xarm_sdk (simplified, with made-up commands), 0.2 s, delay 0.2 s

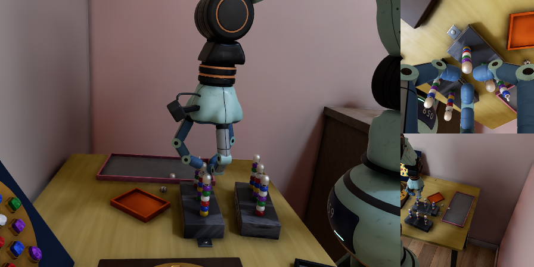R 355 127 942, 0 0 -100, 43 -90 -1, 18, tips 0 -17 132, 15 8 132, -15 9 132. Base. Camera 343 601 1150, 6 -95 -29, -99 -9 9
arm.set_servo_cartesian([355.1, 126.6, 942.5, -179.7, 0.1, 25.6])
arm.set_gripper_position(110)
arm.move_thumb(0.0, -17.1, 132.2)
arm.move_index(14.8, 8.3, 132.1)
arm.move_middle(-14.8, 9.1, 132.4)
base.move(0.0, 0.0, 0.0)

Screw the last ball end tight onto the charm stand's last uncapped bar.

arm.set_servo_cartesian([355.2, 126.6, 944.4, -179.5, 0.2, 74.3])
arm.set_gripper_position(111)
arm.move_thumb(0.0, -17.2, 132.2)
arm.move_index(15.3, 8.0, 132.0)
arm.move_middle(-15.0, 9.6, 132.4)
base.move(-0.2, 0.2, 0.0)
